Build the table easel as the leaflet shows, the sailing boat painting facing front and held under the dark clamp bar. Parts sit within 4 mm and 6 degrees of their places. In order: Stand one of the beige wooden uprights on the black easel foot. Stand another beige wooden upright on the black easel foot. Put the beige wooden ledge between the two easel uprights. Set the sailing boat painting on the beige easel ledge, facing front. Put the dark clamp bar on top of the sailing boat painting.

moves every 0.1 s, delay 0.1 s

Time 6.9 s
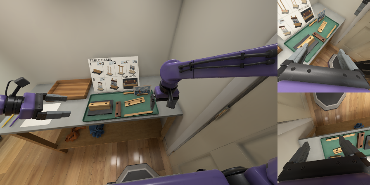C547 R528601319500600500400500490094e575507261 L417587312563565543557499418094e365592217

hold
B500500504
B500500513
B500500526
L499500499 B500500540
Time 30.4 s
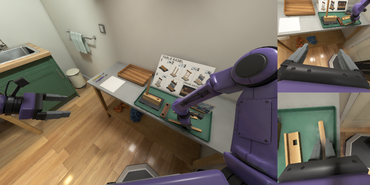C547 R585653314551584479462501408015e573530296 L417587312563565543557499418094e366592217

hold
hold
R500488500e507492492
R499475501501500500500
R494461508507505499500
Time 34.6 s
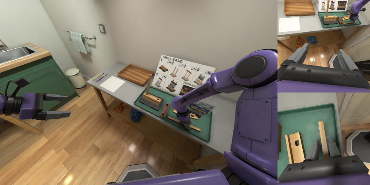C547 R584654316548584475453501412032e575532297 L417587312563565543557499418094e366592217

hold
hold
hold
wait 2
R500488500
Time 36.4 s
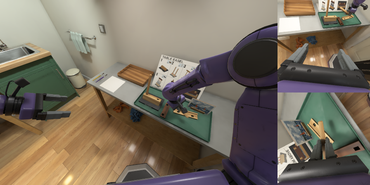C547 R566630339551585512421552467015e550516283 L417587312563565543557499418094e366592217

R468481536533522508500
R468481536533522511500e470500487
R468480536533521512500e482500491
R468481536533521515500e493499495
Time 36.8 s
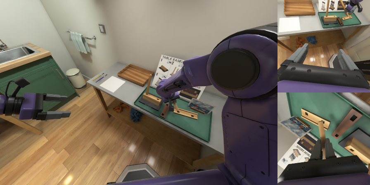C547 R556624350548582530413549505015e539516279 L417587312563565543557499418094e366592217

R469481536532521516500e496499497
R468481535531520519500e498500499
R468481535530519520500e498501500
R469485532529518520500e496503502
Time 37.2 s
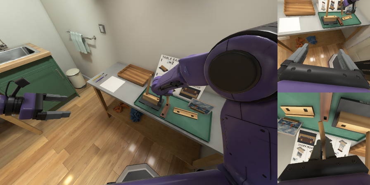C547 R547619361543577547411527537015e538516278 L417587312563565543557499418094e366592217

R472492528526516518500e493506505
R479503518519511514500e492508508
R486511510512507509500e494509510
R493512503e497507508
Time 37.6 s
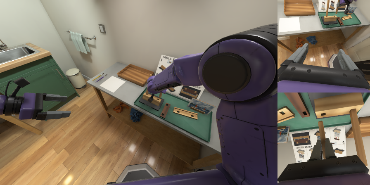C547 R539618368538571559415502553015e536518281 L417587312563565543557499418094e366592217

hold
hold
hold
hold
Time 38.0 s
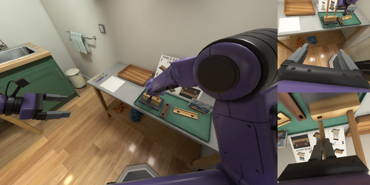C547 R539620368538571560416499554015e536519282 L417587312563565543557499418094e366592217

hold
R499504499e502501503
R499507498e504502505
R499510497e505504507
R499511497e506504508
R499511498e506505508
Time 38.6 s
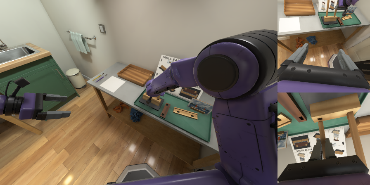C547 R538622368538571560416500554015e537520284 L417587312563565543557499418094e366592217

R498512498e506505509
R498515497e505507511
R498518497
R498521496
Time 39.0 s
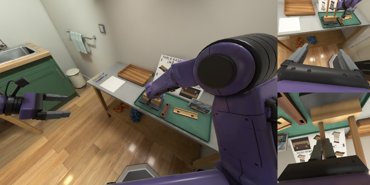C547 R538626367538571560416500554015e539522287 L417587312563565543557499418094e366592217

R498520496
R498517496e497509508
R498513497e502507508
R499508498499500501500e505505507
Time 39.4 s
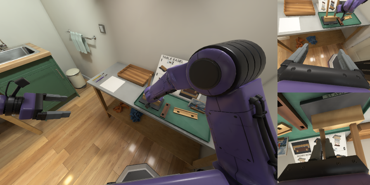C547 R537632366538570560416500554015e537525289 L417587312563565543557499418094e366592217

Re504502504
hold
hold
R499502499500500500514
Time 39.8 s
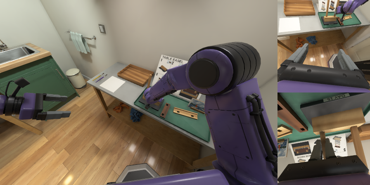C547 R537633366538571560416499554015e538525290 L417587312563565543557499418094e366592217

hold
R500501500
hold
R500498499499500500500
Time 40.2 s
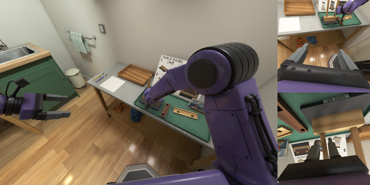C547 R537633366538571560416499554029e537526290 L417587312563565543557499418094e366592217

R497492491497497500500
R494486482495494500500
R496486473489486500500
R500489467482478501500e553477488
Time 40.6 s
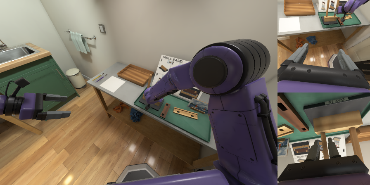C547 R536630362535573558413502550029e540522287 L417588312563565543557499418094e366592217

R506495468477472501500e572483494
R510500471475469501500e585493499
R514503477474467501500
R517503482474467501500
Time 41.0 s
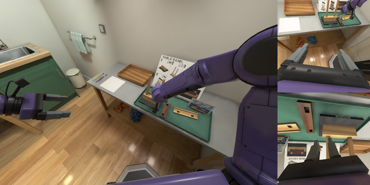C547 R538629353518587547403510520029e563518285 L417587312563565543557499418094e365592217

R521503486473467501500
R523502489473467501500e579536503
R525502491473467500500e567540504
R527502493474467500500
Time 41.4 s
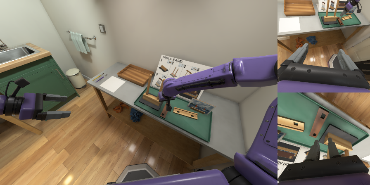C547 R544630349505597525402509483029e588527286 L417587312563565543557499418094e366592217

R528501494474467501500
R529501496474467501500
R530500497473467501500
R532500498473467501500
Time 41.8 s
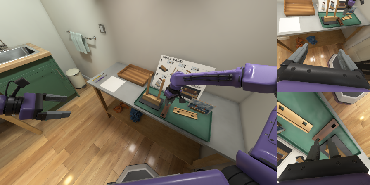C547 R553630347500600498414499449029e598537288 L417587312563565543557499418094e366592217

R533499498473467500500
R533499498474467501500e491522520
R533498499474467500500e487523522
R533499499474467501500e483522523
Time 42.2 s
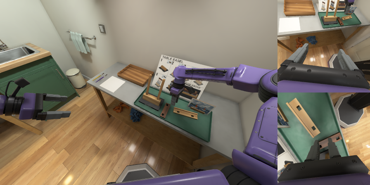C547 R563630346505596471436480426029e596544294 L417587312563565543557499418094e366592217

R533503500475468500500e479522524
R531509500477470500500e478523523
R524516500482478500500
R515521500489486500500
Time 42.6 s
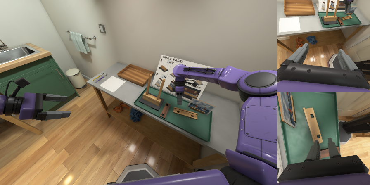C547 R573632346516586451462460417029e590551301 L417587312563565543557499418094e366592217

R508518500494493500500
hold
hold
hold
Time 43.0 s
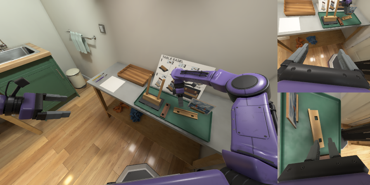C547 R575636346519583448467455417029e588554303 L417587312563565543557499418094e365592217

R500501500
hold
R500502500
R500508500501500499500
R500516501
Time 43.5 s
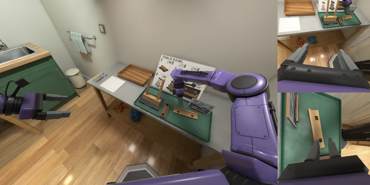C547 R575637346519583448467455417029e588555303 L417587312563565543557499418094e365592217

R501522501
R501524502
R501522502501499500500
R501518501
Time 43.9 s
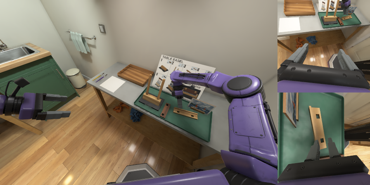C547 R575643347520583448467456417029e587558305 L417587312563565543557499418094e366592217

R500515500
R500512499
R498509497
R498505494
